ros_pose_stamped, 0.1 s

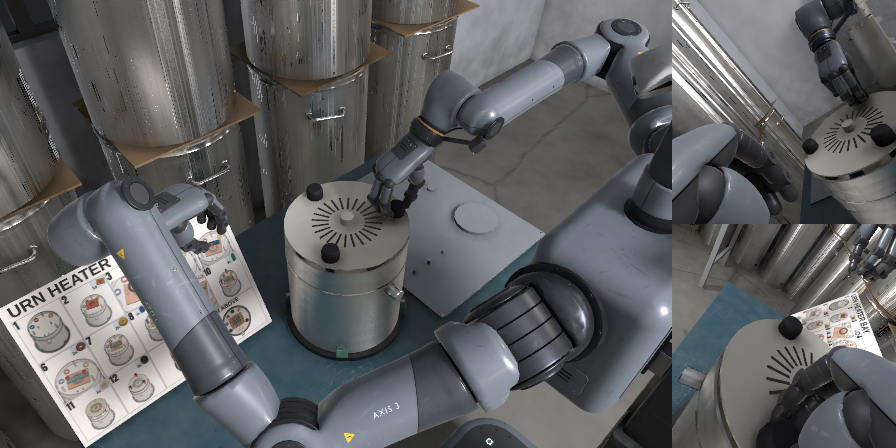R 430 31 289, -1 -1 -100, 26 97 -1, 23, tips 16 27 123, 25 67 124, 6 66 124, -14 43 56. L 522 367 373, 10 -33 -94, -26 90 -35, 20, tips 17 -29 123, 25 -65 125, 6 -65 124, -14 -66 121. Base. Camera -51 625 991, 52 -48 -70, -67 -74 0
right_pose: {position: {x: 0.4297, y: 0.0309, z: 0.2891}, orientation: {x: -0.131, y: -0.991, z: 0.005, w: 0.004}}
right_gripper: {position: 0.0230}
right_thumb: {thumb_x: 0.0160, thumb_y: 0.0271, thumb_z: 0.1231}
right_index: {index_x: 0.0254, index_y: 0.0675, index_z: 0.1241}
right_middle: {middle_x: 0.0056, middle_y: 0.0657, middle_z: 0.1240}
right_ring: {ring_x: -0.0135, ring_y: 0.0426, ring_z: 0.0562}
left_pose: {position: {x: 0.5225, y: 0.3669, z: 0.3730}, orientation: {x: -0.140, y: 0.974, z: -0.174, w: 0.026}}
left_gripper: {position: 0.0197}
left_thumb: {thumb_x: 0.0168, thumb_y: -0.0285, thumb_z: 0.1233}
left_index: {index_x: 0.0251, index_y: -0.0649, index_z: 0.1249}
left_middle: {middle_x: 0.0056, middle_y: -0.0645, middle_z: 0.1244}
left_ring: {ring_x: -0.0142, ring_y: -0.0655, ring_z: 0.1211}
base: {forward: 0.0000, left: 0.0000, turn_left: 0.000}

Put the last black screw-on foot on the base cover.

right_pose: {position: {x: 0.4290, y: 0.0316, z: 0.2871}, orientation: {x: -0.325, y: -0.946, z: 0.007, w: 0.001}}
right_gripper: {position: 0.0084}
right_thumb: {thumb_x: 0.0178, thumb_y: 0.0375, thumb_z: 0.1204}
right_index: {index_x: 0.0254, index_y: 0.0624, index_z: 0.1231}
right_middle: {middle_x: 0.0056, middle_y: 0.0615, middle_z: 0.1227}
right_ring: {ring_x: -0.0133, ring_y: 0.0419, ring_z: 0.0567}
left_pose: {position: {x: 0.5231, y: 0.3671, z: 0.3727}, orientation: {x: -0.140, y: 0.974, z: -0.174, w: 0.026}}
left_gripper: {position: 0.0201}
left_thumb: {thumb_x: 0.0166, thumb_y: -0.0277, thumb_z: 0.1238}
left_index: {index_x: 0.0247, index_y: -0.0648, index_z: 0.1251}
left_middle: {middle_x: 0.0056, middle_y: -0.0647, middle_z: 0.1245}
left_ring: {ring_x: -0.0146, ring_y: -0.0654, ring_z: 0.1212}
